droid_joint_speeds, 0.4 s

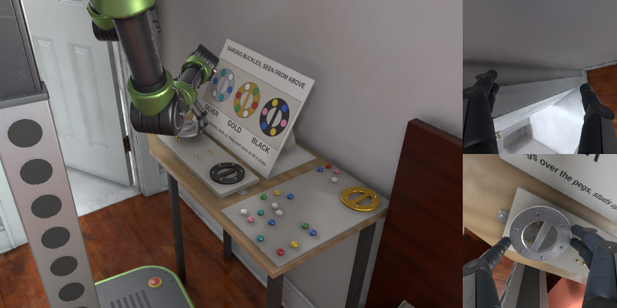R joints -50 11 83 39 -85 102, 330 185 58, 0 0 -100, 61 -79 0, 95, tips 0 -56 146, 12 57 147, -12 56 147. L joints 57 28 89 9 -107 12, 452 762 259, 41 63 -66, -16 -66 -73, 126, tips 0 75 145, 12 -74 147, -12 -74 147. Torso joints 694. Base. Camera -102 -991 749, 38 75 -54, 89 -45 -1

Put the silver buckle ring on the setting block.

[0.00, 0.00, -0.01, 0.00, 0.01, 0.00, 0.36, 0.000, 0.000, 0.000, 0.000, 0.000, 0.000, 0.000, 0.000, 0.000, 0.00, 0.00, 0.00, 0.00, 0.00, 0.00, 0.00, 0.000, 0.000, 0.000, 0.000, 0.000, 0.000, 0.000, 0.000, 0.000, 0.000, 0.000, 0.000, 0.000]
